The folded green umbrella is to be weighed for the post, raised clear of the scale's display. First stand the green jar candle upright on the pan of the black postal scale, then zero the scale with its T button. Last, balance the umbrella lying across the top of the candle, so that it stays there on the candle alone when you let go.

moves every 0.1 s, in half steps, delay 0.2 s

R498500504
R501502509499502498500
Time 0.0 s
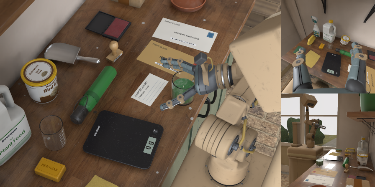C551 R513709435405531509505486599106t500437622i510562623m490562623e537692386

R504508517496506498500
R509514532495512496500
R514520546494518494500
R518528560493524493500
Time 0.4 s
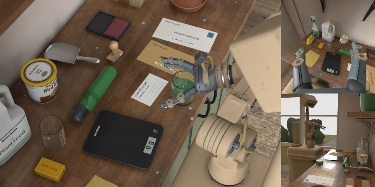C551 R514711438406532513510488599106t500437622i510562623m490562623e538691387

R521534572489530491500
R525536577488534489500
R525536577491534489500
R525536577491534489500
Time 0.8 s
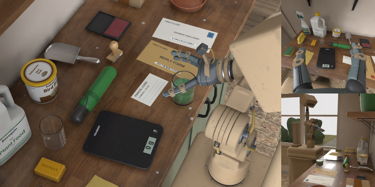C551 R519718452413540529529494596106t500437622i510562623m490562623e543688391

R523536578488534489500
R523536578489534488500
R526536579489534488500
R526536579491534489500
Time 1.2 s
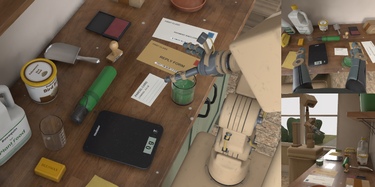C551 R524726469425549545550499586106t500437622i510562623m490562623e550684396

R525536577491534489500
R524534576489534488500
R523532574491532489500
R520530566492528491500
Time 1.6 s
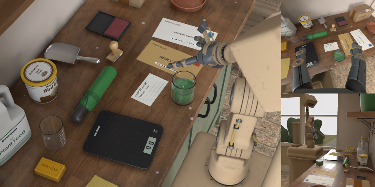C551 R530733484439557555568501574106t500437622i510562623m490562623e553682403

R515524552493524493500
R509514535497516495500
R504508517
R500504507501502497500
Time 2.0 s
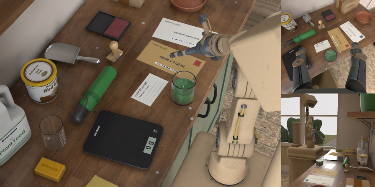C551 R534739497454564562581501559106t500437622i510562623m490562623e556681414

hold
hold
hold
hold
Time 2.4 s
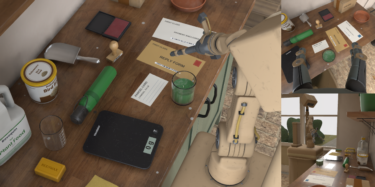C551 R534740498456564562581500558106t500437622i510562623m490562623e556681415

hold
R498500504
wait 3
R499504503
R499514503e500514500
R499528503e500528500
R497540502e500538500
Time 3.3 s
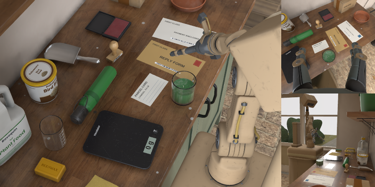C551 R534741498456564562581500558106t500437622i510562623m490562623e556682415

R497548502e501540504
R499552503e501540504
R499546503e499540503
R499540503e500540500
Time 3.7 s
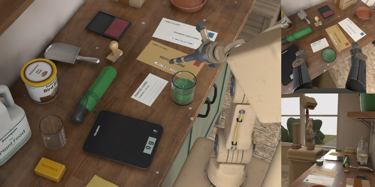C551 R534749498455564562581500558106t500437622i510562623m490562623e556688415

R499540503e500540500
R499542503e500540500
R498538501e499540498
R498536501e501540497
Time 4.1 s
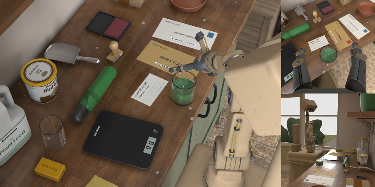C551 R534760498456564562581500558106t500437622i510562623m490562623e556699416

R499540503e500540500
R499542503e501540502
R499540503e500540500
R498540504e500540500
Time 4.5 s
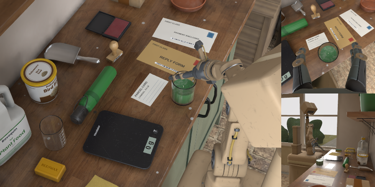C551 R534769498456564562581500558106t500437622i510562623m490562623e556708416

R497538502e499540498
R498528501e500540493
R499516503e498526494
R499506503
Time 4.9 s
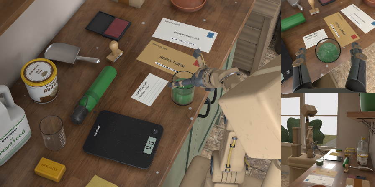C551 R534776498456564562581500558106t500437622i510562623m490562623e556715415

hold
hold
hold
R497510502t500503500i500497500m500497500
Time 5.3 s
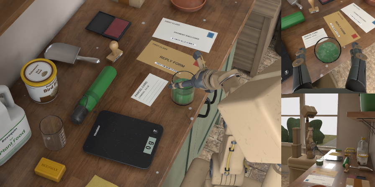C551 R534777498456564562581500558106t500437622i510562623m490562623e556718415

R495522503t500505500i500495500m500495500
R496536505498500501500
R494544506t500503500
R494542506500502500500t500506502i500496501m500496501
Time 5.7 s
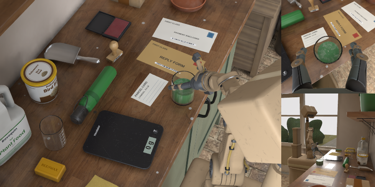C551 R534781498455564562581500558103t500441622i510558623m490558623e556718417

R496536505t500501500i500499500m500499500
R498520504t500504501i500496501m500496501
Rt500511502i500491502m500491502
Rt500501500i500499500m500499500
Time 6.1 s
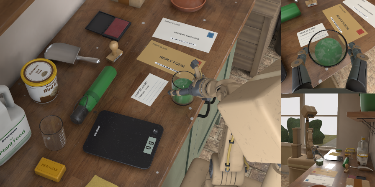C551 R533788499456564563582500557097t500444623i510555624m490555624e556719422

Rt500505500i500496500m500496500
Rt500496497i500503498m500503498
R498502501t500503498i500496498m500496498
Rt500507499i500491499m500491499
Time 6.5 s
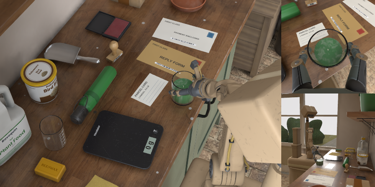C551 R533788499456564563582500558087t500450624i510551624m490551624e556719422

Rt500511500i500489500m500489500
Rt500509500i500488500m500488500
Rt500498500i500499500m500499500
Rt500506501i500492501m500493501
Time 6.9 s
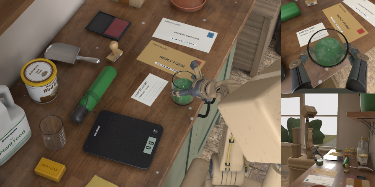C551 R533788499456564563582500558075t500455622i510544623m490544623e556719422

Rt500518500i500485500m500486500
R498498501t500527498i500479499m500480499
R497492502
R497482502t500528496i500477497m500477497
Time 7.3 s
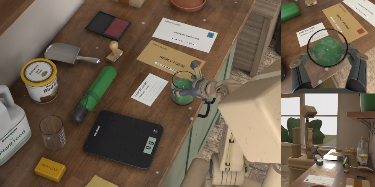C551 R533788499456564563582500557073t500455623i510543623m490543623e556719422

R492468496500496500500
R485458488500492500500i500477498m500477498
R470460477500488500500m500478498
R455468465500480500500
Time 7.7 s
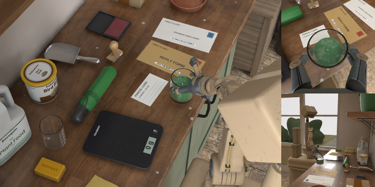C551 R531782498454564561580500560072t500455623i510542623m490542623e556718418

R440478453500472500500
R427488445500468500500
R421494439500466500500
R419494439499464503500
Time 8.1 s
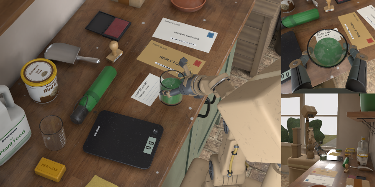C551 R521777489445565553570500572072t500455622i510542623m490542623e556718412

R419494439499462503500
R421494439500462500500
R421494439500464500500
R421496439498464501500
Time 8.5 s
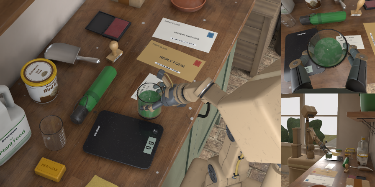C551 R503776475433564537549500587072t500455622i510542623m490542623e558718409

R427500445498466501500
R435504452498470501500
R450512464499478503500
R467520476499484503500
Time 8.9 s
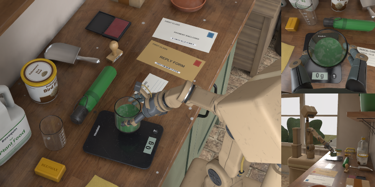C551 R485776461426565518523500597072t500455622i510542623m490542623e557718413

R485524488
R496524498
R498514501
hold
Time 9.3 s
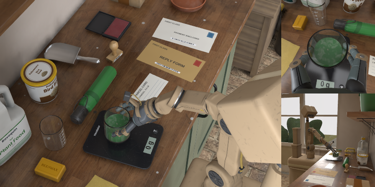C551 R481781457424564512516500599072t500455622i510542623m490542623e554718416

R501500502
hold
hold
R502504503
R505508504
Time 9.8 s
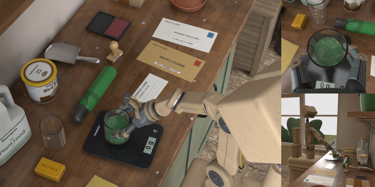C551 R480782457424564512516500599072t500455622i510542623m490542623e554718416

R502508503
R501508502
R501510502
R501498502
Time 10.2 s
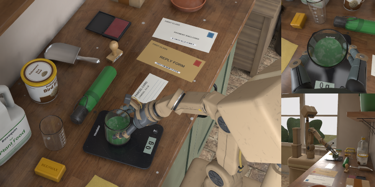C551 R481784457424564512516500599072t500455622i510542623m490542623e553718417

hold
hold
hold
hold
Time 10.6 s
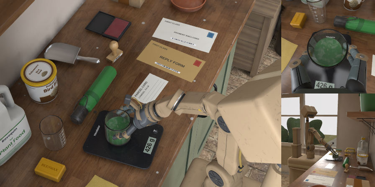C551 R481784457424564512516500599072t500456622i510542623m490542623e553718417

hold
R499502503t500524498i500480498m500480498
Rt500511500i500491500m500491500
R501500502t500499500i500501500m500500501
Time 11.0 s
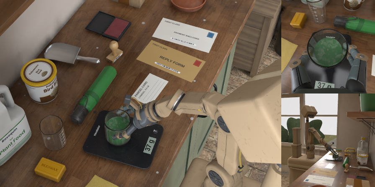C551 R481784457424564512516500599072t500456622i510542623m490542623e553718417

Rt500499500m500501500
Rt500499500i500501500m500502500
Rt500499500i500502500m500502500
Rt500497500i500504500m500503500
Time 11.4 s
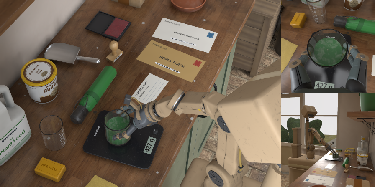C551 R481784457424564512516500599077t500453622i510544623m490544623e553718417

Rt500491500i500510500m500509500
Rt500487500i500513500m500513500
Rt500491500i500511500m500512500
Rt500494500
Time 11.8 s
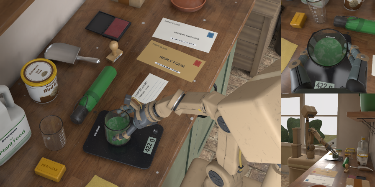C551 R481784457424564512516500599089t500447622i510551623m490550624e553718417

hold
hold
hold
hold
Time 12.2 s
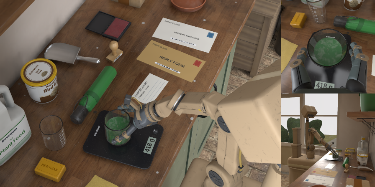C551 R481784457424564512516500599106t500439622i510560623m490560623e553718417

R508500502
R519498500
R533498495499498498500
R547498491498494497500
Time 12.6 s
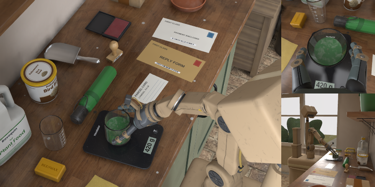C551 R482784457424564512516500599106t500439622i510560623m490560623e555718416

R561502486495488496500
R570506482492482496500
R569510481489476495500
R563514480487472492500
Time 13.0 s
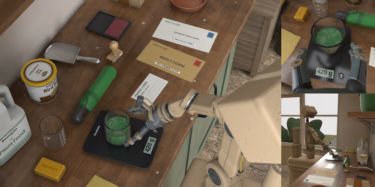C551 R494784454425565506510502599106t500439622i510560623m490560623e558718411

R553520482487472492500
R541526485490478492500
R528528491494486494500
R514528496496492498500
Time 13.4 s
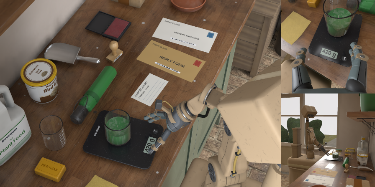C551 R507787449428568487491510599106t500439622i510560623m490560623e556718414

R504520499499496498500
R501508502499498498500
hold
hold
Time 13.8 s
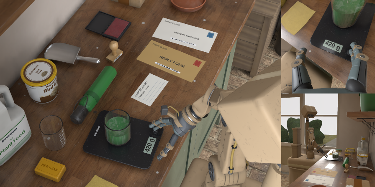C551 R510792448430569482486512598106t500439622i510560623m490560623e555718418

hold
R499504503
R499510503
R499512503
R498512501
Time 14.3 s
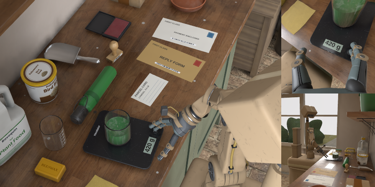C551 R510792448431569481486512598106t500439622i510560623m490560623e555718419

R498512501
R499512503
R498500504
R498498504
